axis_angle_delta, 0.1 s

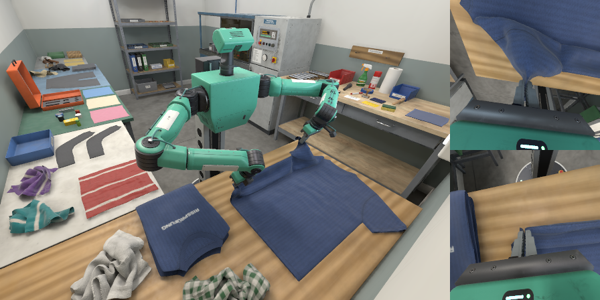R 450 -205 894, -43 -1 -90, 0 100 -1, 4. L 444 245 971, -35 0 -94, -1 -100 0, 4. Base. Camera 963 -646 1555, -66 48 -58, 57 82 3

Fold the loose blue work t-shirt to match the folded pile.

right position: -1.7 0.0 0.0; rotation: 0.44 0.87 -0.22 0.1; gripper: 0.2
left position: -1.7 0.0 0.0; rotation: -0.12 0.88 -0.45 0.2; gripper: 0.2
base: 1.4 0.0 0.0
